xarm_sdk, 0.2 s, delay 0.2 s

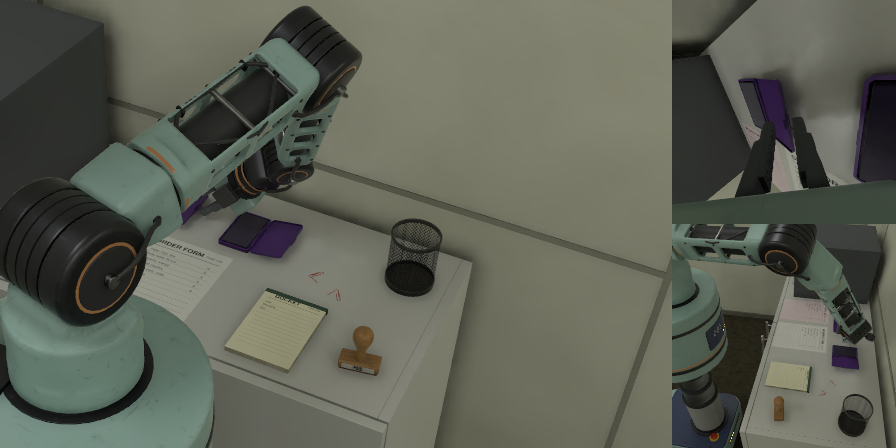R 622 165 19, 0 71 -71, 0 -71 -71, 18. Camera -724 -554 1191, 75 26 -62, 39 -92 9
arm.set_servo_cartesian([622.1, 165.5, 19.4, -135.1, 0.0, 0.0])
arm.set_gripper_position(194)

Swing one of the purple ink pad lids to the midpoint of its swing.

arm.set_servo_cartesian([621.1, 178.7, 11.5, -135.1, 0.0, 0.0])
